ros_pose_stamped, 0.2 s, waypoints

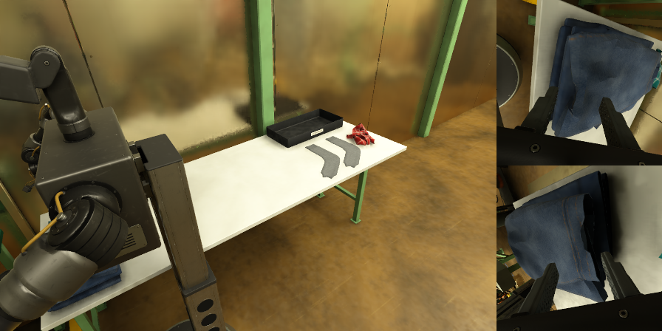R 307 -554 165, -3 61 -79, 4 -79 -61, 55. L 285 -105 164, 3 -61 -79, 4 -79 61, 54. Base. Camera -27 745 964, -36 -76 -54, -88 47 -7
right_pose: {position: {x: 0.3072, y: -0.5544, z: 0.1649}, orientation: {x: -0.945, y: -0.022, z: 0.008, w: 0.325}}
right_gripper: {position: 0.0554}
left_pose: {position: {x: 0.2852, y: -0.1051, z: 0.1635}, orientation: {x: 0.946, y: 0.022, z: 0.009, w: 0.324}}
left_gripper: {position: 0.0538}
base: {forward: 0.0000, left: 0.0000, turn_left: 0.000}

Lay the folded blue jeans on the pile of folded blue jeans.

right_pose: {position: {x: 0.3207, y: -0.5549, z: 0.1545}, orientation: {x: -0.945, y: -0.023, z: 0.006, w: 0.326}}
right_gripper: {position: 0.0604}
left_pose: {position: {x: 0.2977, y: -0.1046, z: 0.1533}, orientation: {x: 0.945, y: 0.022, z: 0.008, w: 0.325}}
left_gripper: {position: 0.0598}
base: {forward: 0.0008, left: 0.0000, turn_left: 0.000}
